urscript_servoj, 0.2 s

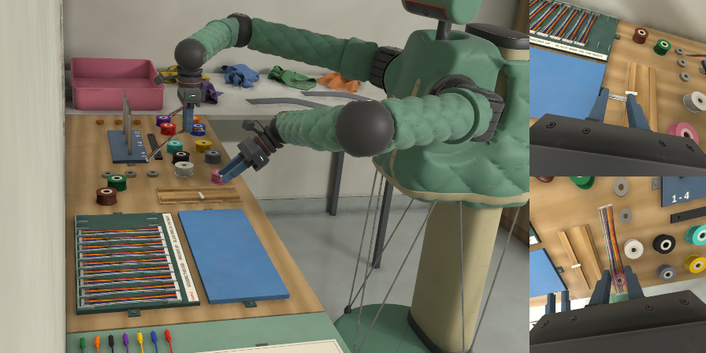R joints 97 39 -92 105 -85 91 -115, 758 -119 948, 0 -1 -100, 2 -100 1, 25. L joints 100 38 -113 133 34 -82 107, 684 71 873, 76 1 -64, 1 -100 0, 32. Torso joints 554. Base. Camera 1077 1688 1545, -28 -89 -37, -96 26 9
servoj([1.6943, 0.6886, -1.6141, 1.8368, -1.4785, 1.5818, -2.0114]) # right
rq_move(197) # right
servoj([1.7487, 0.6577, -1.9733, 2.3180, 0.5876, -1.4390, 1.8612]) # left
rq_move(182) # left
set_torso([0.554])
set_base([0.000, 0.000, 0.0000])

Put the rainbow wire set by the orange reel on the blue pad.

servoj([1.6922, 0.5672, -1.6061, 1.7766, -1.4728, 1.5789, -1.9456]) # right
rq_move(253) # right
servoj([1.7872, 0.7068, -1.9780, 2.3422, 0.6100, -1.4182, 1.8356]) # left
rq_move(255) # left
set_torso([0.551])
set_base([0.000, 0.000, 0.0004])
